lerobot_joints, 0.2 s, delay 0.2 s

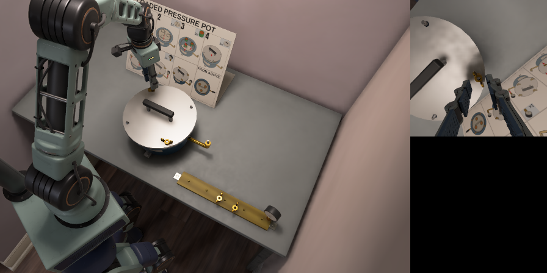R joints -23 29 14 107 -9 46 47, 417 264 174, -1 -1 -100, 8 100 -1, 32. Torso joints 403. Camera 124 -408 1072, 30 37 -88, 78 -62 0
{"j1.pos": -23.1, "j2.pos": 28.9, "j3.pos": 14.0, "j4.pos": 107.1, "j5.pos": -9.5, "j6.pos": 45.8, "j7.pos": 46.8, "grip.pos": 23, "t1.pos": 403.0}

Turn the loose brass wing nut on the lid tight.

{"j1.pos": -23.5, "j2.pos": 30.7, "j3.pos": 13.5, "j4.pos": 107.6, "j5.pos": -10.1, "j6.pos": 43.4, "j7.pos": 47.3, "grip.pos": 23, "t1.pos": 403.0}
